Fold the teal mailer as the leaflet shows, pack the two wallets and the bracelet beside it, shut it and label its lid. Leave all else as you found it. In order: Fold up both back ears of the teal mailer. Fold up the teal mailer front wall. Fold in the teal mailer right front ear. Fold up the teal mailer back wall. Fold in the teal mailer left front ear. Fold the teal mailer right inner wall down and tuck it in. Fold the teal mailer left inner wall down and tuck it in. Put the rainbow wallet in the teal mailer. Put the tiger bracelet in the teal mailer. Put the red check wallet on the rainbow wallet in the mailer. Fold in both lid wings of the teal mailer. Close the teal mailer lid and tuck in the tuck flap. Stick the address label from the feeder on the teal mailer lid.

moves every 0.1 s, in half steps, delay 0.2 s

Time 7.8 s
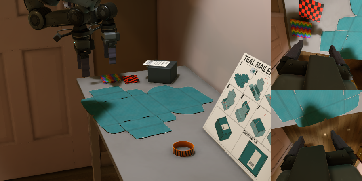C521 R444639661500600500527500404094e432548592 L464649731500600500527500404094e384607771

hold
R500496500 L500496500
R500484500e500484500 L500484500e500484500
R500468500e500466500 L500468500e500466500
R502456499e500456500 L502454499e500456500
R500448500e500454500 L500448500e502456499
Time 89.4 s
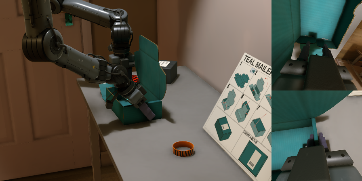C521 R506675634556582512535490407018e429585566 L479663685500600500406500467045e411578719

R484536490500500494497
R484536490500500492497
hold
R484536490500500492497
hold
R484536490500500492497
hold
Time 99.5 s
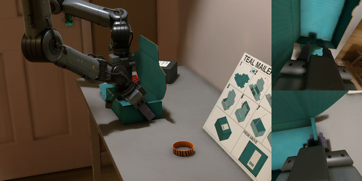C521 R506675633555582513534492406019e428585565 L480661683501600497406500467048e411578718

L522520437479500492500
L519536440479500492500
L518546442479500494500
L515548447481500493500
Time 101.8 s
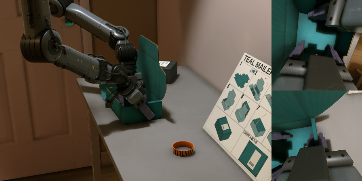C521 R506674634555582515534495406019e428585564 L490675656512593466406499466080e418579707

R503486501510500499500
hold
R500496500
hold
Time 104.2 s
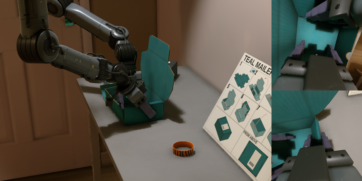C521 R507672634555581521534501406034e427585561 L490675656512593466406499466080e417579707

R501506497
R500510500
R500514500
R499516503 L500506500
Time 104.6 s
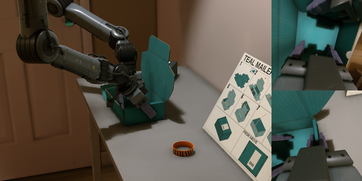C521 R507672632555581521534502406018e427584560 L490675655512593466406499466080e417579707

R499518503 L499510503
R497518503497500499495 L499510503
L499506503
L498504501
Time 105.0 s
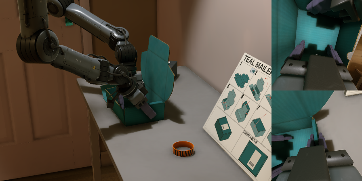C521 R508673632555581521534501406016e427585561 L490677655512593466406499466080e418579706

hold
hold
R495510504500500500508
L498504501498500501500
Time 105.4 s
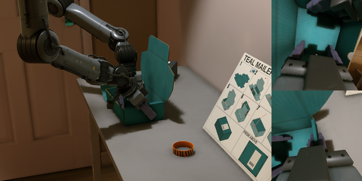C521 R508673632556581520534500406014e427585561 L490677655512593467406500466080e418579707

hold
hold
R495512504
R496512501
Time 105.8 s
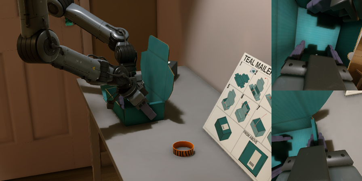C521 R508673632556581520533500406015e427585561 L490677655512593466406500466080e418579707

R496514499e508498500
hold
R496514499500498500500
hold
hold
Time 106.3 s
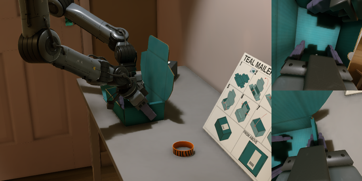C521 R508674632555581520533500406014e428584560 L490677655512593466406500466080e418579706

R496512499500498500490
hold
hold
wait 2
R496512499501498497494
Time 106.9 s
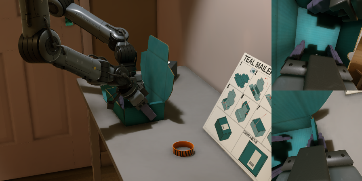C521 R508674631555581520534500406013e428584560 L490677655512593466406500466080e418579706

R496512499502498499494
R496512499502498499494
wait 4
R494516500
R491520499
R491524499
R489528497
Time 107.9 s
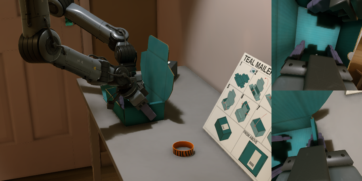C521 R508674631555581520534500406012e428584560 L490677655512593466406500466080e418579706

R489532497
R487534498
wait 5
R489528497501500497509
R491522499
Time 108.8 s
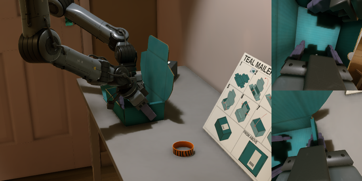C521 R508674631555581520534500406013e428584560 L490677655512593466406500466079e418579706

hold
hold
R493520498
hold
hold
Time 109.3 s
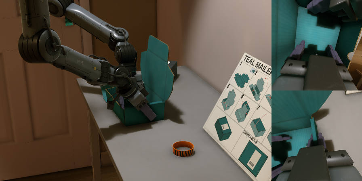C521 R508674631555581520534501406013e428584560 L490677655512593466406500466079e418579706

hold
hold
hold
hold
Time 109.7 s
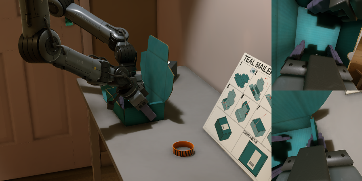C521 R508674631555581520533501406013e428584561 L490677655512593466406500466080e418579706

hold
R491522499499498498500
R489526499
R489530497
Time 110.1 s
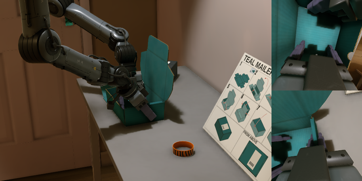C521 R508674631555581520533500406014e428584561 L490677655512593466406500466080e418579706

R487532498501498497509
R487534498
R487534498
R487536498
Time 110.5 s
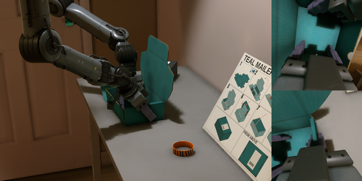C521 R507675631553582519533500406014e428584561 L490677655512593466406500466079e418579706

R486536496
hold
hold
R487534498
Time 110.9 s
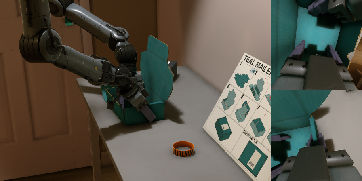C521 R507675631552583519533501406014e428584561 L490677655512593466406500466079e418579706

hold
hold
hold
hold
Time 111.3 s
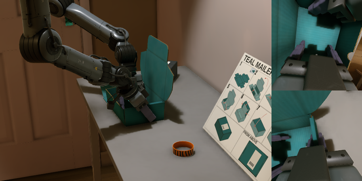C521 R507675631552583519533501406014e428585561 L490677655512593466406500466079e418579706

hold
hold
hold
hold
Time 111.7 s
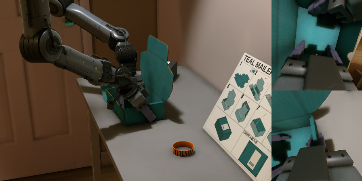C521 R507675631552583519533501406014e428585561 L490677655512593466406500466079e418579706

hold
hold
hold
hold
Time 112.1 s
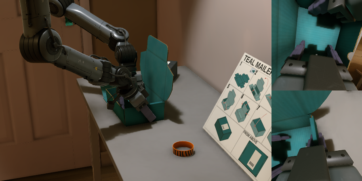C521 R507675631552583519533500406014e428585561 L490677655512593466406500466079e418579706

hold
hold
R488532495501498489505
R487532493498498488500
R487532493496498489500
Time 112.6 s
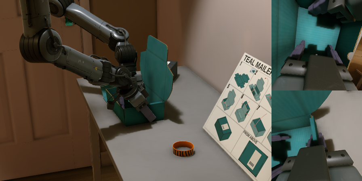C521 R507676631552583519533500406014e428585562 L490677655512593466406500466079e418579706

R487532493494498487500
R489532491494500487500
R489532491494500487500
R489532491494500487500
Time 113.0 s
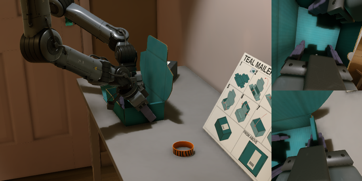C521 R507676631553583517534497406014e428585562 L490677655512593466406500466079e418579706

hold
hold
hold
hold
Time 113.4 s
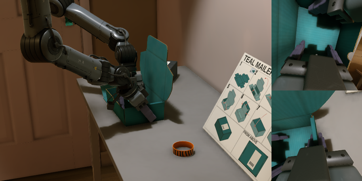C521 R507676631554583516535495406014e429585562 L490677655512593466406500466079e418579706

R489534493496500489508
R489536493496500487500
hold
R491538490495502485500
hold
R489538493498502486508
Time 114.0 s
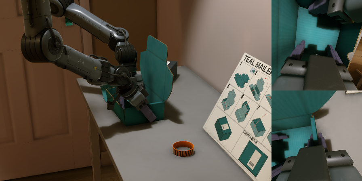C521 R508676631554583515535493407015e429585563 L490677655512593466406500466079e418579706

hold
R489538493
hold
hold
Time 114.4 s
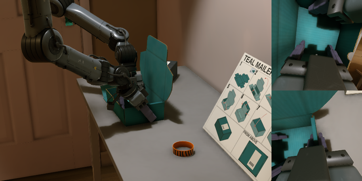C521 R508676631554583514535493407016e429585563 L490677655512593466406500466079e418579706

L496474501500500500491
L497440503
L492422509503500501500
L489420518508502504500
L479442546517502507500
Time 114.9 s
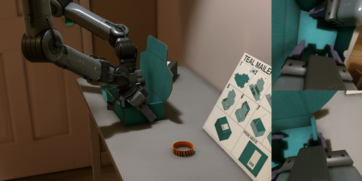C521 R508676631554583514535493407016e429585563 L491668656513593466406500466080e414579710

L471470576526500511500
L465492589531500513500
L465502590534500515500
L470506579529500512500
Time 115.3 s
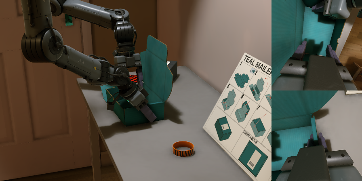C521 R508676631554583514535492407016e429585563 L487657667507598480406500466070e413578716

L476508558521500508500
L483516533512500505500
L491524511
L494526502
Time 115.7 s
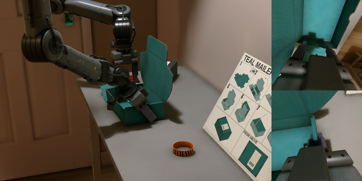C521 R508676631554583514535492407016e429585563 L482658682501600499406500466070e413577718

L494522500501500502478
L494518500
L492522500
hold
